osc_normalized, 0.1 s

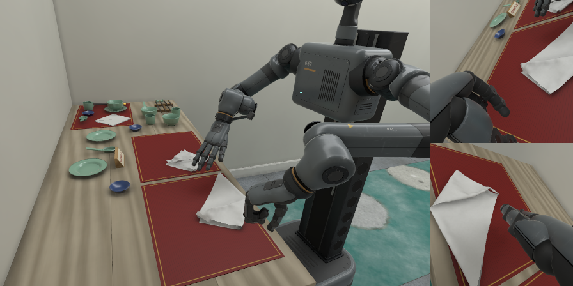R 498 -43 860, -6 -3 -100, 84 54 -7, 28, tips 58 103 74, 33 143 96, 6 153 102, -22 144 97. L 575 333 903, 0 0 -100, -69 73 1, 14, tips 17 -25 124, 25 -67 125, 6 -44 75, -13 -40 67. Base. Camera 889 706 1319, -40 -81 -42, -90 43 5

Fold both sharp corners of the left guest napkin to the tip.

[0.000, 0.000, 0.000, 0.000, 0.000, 0.000, 0.42, 0.000, 0.000, 0.000, 0.000, 0.000, 0.000, 0.000, 0.000, 0.000, 0.000, 0.000, 0.000, 0.000, 0.000, 0.000, 0.000, 0.000, 0.000, 0.70, 0.133, -0.094, -0.041, 0.013, -0.127, -0.018, 0.000, -0.078, 0.129, 0.001, -0.022, 0.090, 0.000, 0.000, 0.000]
